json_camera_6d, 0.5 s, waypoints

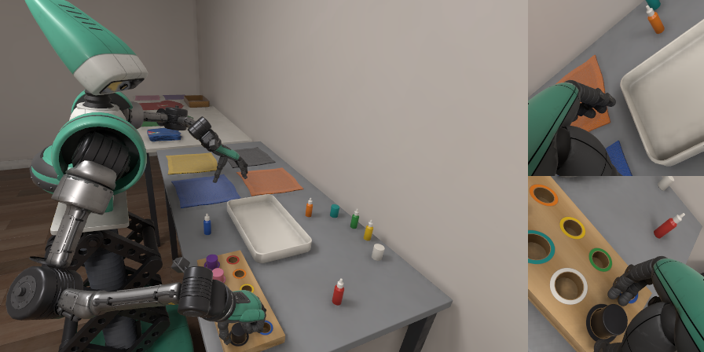R -53 337 641, -6 90 42, 76 -24 60, 47, tips 15 16 124, 23 78 125, 7 78 125, -10 41 66, -21 40 59. L -126 6 1103, -5 90 43, -90 14 -40, 96, tips 15 12 123, 21 -106 124, 4 -106 125, -13 -107 122, -28 -104 102. Base. Camera 1446, 5 -90 -43
{"right": {"position": [-0.053, 0.337, 0.641], "rotation": [-0.643, -0.358, 0.677, 0.763, -0.235, 0.601], "gripper": 0.047, "thumb": [0.015, 0.016, 0.124], "index": [0.023, 0.078, 0.125], "middle": [0.007, 0.078, 0.125], "ring": [-0.010, 0.041, 0.066], "little": [-0.021, 0.040, 0.059]}, "left": {"position": [-0.126, 0.006, 1.103], "rotation": [0.424, 0.405, -0.810, -0.904, 0.140, -0.403], "gripper": 0.096, "thumb": [0.015, 0.012, 0.123], "index": [0.021, -0.106, 0.124], "middle": [0.004, -0.106, 0.125], "ring": [-0.013, -0.107, 0.122], "little": [-0.028, -0.104, 0.102]}, "base": [0.000, 0.000, 0.000]}

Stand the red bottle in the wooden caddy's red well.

{"right": {"position": [-0.051, 0.315, 0.631], "rotation": [-0.643, -0.358, 0.677, 0.763, -0.235, 0.601], "gripper": 0.048, "thumb": [0.015, 0.016, 0.124], "index": [0.024, 0.078, 0.125], "middle": [0.007, 0.078, 0.125], "ring": [-0.010, 0.041, 0.066], "little": [-0.021, 0.039, 0.060]}, "left": {"position": [-0.126, 0.006, 1.103], "rotation": [0.424, 0.405, -0.810, -0.904, 0.141, -0.403], "gripper": 0.096, "thumb": [0.015, 0.012, 0.123], "index": [0.021, -0.106, 0.124], "middle": [0.004, -0.106, 0.125], "ring": [-0.013, -0.107, 0.122], "little": [-0.028, -0.104, 0.102]}, "base": [0.000, 0.000, 0.000]}
